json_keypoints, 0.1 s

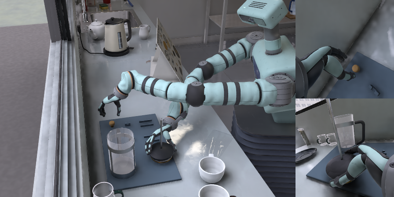R 536 345 41, -19 81 -55, 96 27 8, 81, tips 14 -14 100, 18 88 104, 3 92 104. L 775 161 81, 0 0 -100, -100 -6 0, 50, tips 13 -8 104, 20 -70 105, 5 -71 105. Base. Camera 460 1330 889, 11 -85 -52, -99 -11 -2
{"right": {"points": [558.5, 247.8, 108.0, 487.8, 331.4, 37.6, 584.2, 359.0, 45.3], "thumb": [14.1, -14.3, 100.3], "index": [18.3, 88.5, 104.1], "middle": [3.3, 91.6, 103.8]}, "left": {"points": [775.3, 160.8, 201.1, 740.2, 158.7, 81.1, 809.9, 163.2, 81.0], "thumb": [12.8, -8.2, 104.5], "index": [20.0, -70.4, 105.2], "middle": [5.3, -70.9, 105.0]}, "base": [0.0, 0.0, 0.000]}

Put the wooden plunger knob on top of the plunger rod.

{"right": {"points": [559.1, 248.6, 106.2, 490.2, 332.6, 35.9, 582.9, 359.1, 43.3], "thumb": [12.6, -11.1, 101.3], "index": [17.1, 83.7, 105.3], "middle": [4.0, 86.3, 104.8]}, "left": {"points": [776.2, 160.6, 198.9, 741.3, 158.5, 78.9, 811.3, 163.1, 79.0], "thumb": [12.9, -7.9, 104.5], "index": [19.9, -70.6, 105.2]}, "base": [0.0, -0.1, -0.001]}
